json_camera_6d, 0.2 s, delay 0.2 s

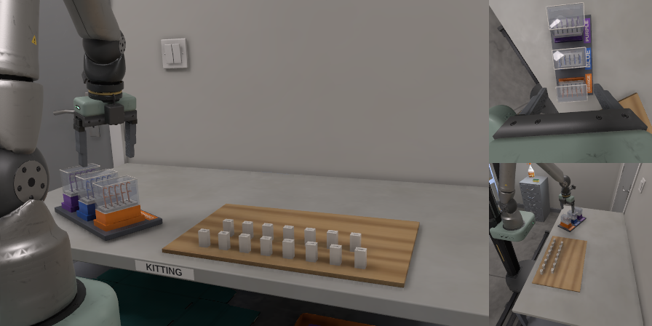R -278 -15 1000, -7 93 36, 75 -19 64, 91. Base. Camera 359, -5 -97 -23
{"arm": {"position": [-0.278, -0.015, 1.000], "rotation": [-0.660, -0.315, 0.681, 0.747, -0.186, 0.638], "gripper": 0.091}, "base": [0.000, 0.000, 0.000]}

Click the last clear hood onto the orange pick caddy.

{"arm": {"position": [-0.315, -0.019, 1.046], "rotation": [-0.660, -0.310, 0.684, 0.748, -0.189, 0.636], "gripper": 0.091}, "base": [0.000, 0.000, 0.000]}
